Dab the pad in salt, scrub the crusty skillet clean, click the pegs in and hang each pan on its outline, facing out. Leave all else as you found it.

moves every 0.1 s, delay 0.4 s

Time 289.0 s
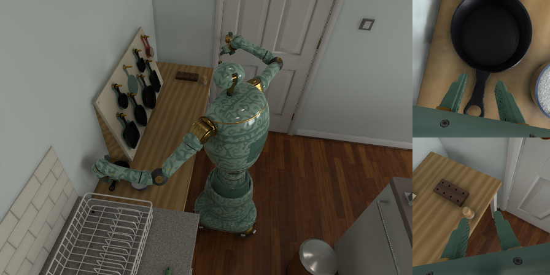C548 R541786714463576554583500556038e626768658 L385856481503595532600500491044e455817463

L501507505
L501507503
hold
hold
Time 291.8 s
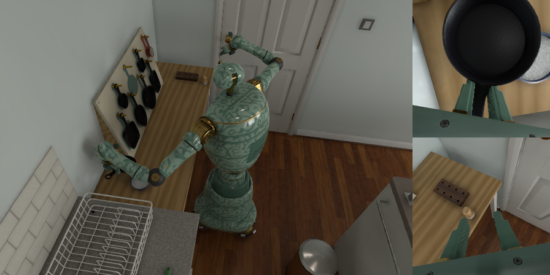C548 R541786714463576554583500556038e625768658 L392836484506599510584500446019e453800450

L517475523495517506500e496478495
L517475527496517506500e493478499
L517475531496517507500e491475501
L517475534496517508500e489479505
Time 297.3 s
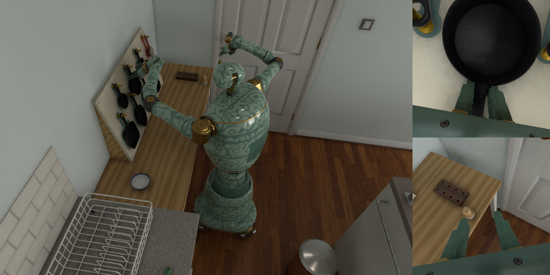C548 R541787714463576554583500556038e626768658 L392774616418556511486500401019e439761540

L502499499
L507495498
L515489497
L527485496
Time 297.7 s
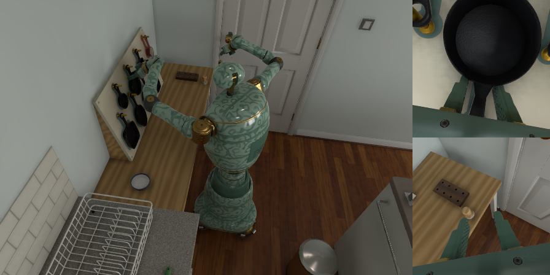C548 R541787714463576554583500556038e626768658 L392775617418557511486500401037e439761540

L538484494500500500525
L545491493
L547499493500500500540
L546505494500500500533e504479500
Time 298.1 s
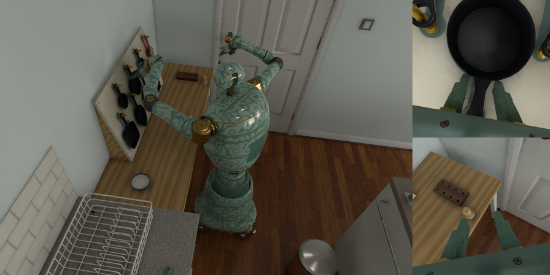C548 R541787714463576554583500556038e626768658 L399771616418556511486500401037e439759540

L542508494500500500518e507468499
L532508494499499500500e508472500
L522506495e508478501
L511505497
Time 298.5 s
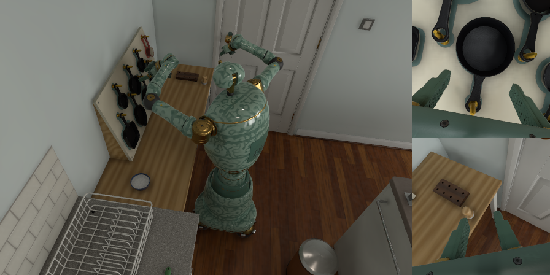C548 R541787714463576554583500556038e626768658 L418769613418556512485500401095e440754540

L504501499
hold
hold
hold
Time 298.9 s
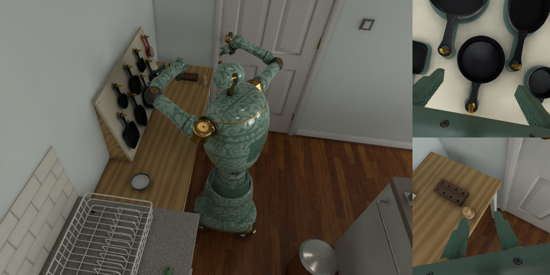C548 R542786714463576554583500556038e625768658 L428772612418555511486500401110e443745540

hold
hold
hold
hold
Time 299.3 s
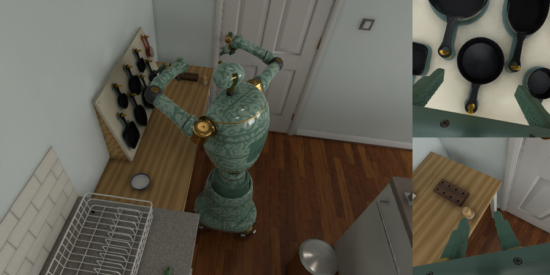C548 R541787714463576554583500556038e625768658 L428772612418556511486500401110e443745540

hold
hold
hold
hold
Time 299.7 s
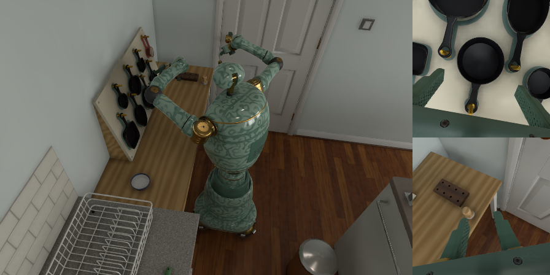C548 R541787714463576554583500556038e626768658 L428772612418556511486500401110e443745540

done
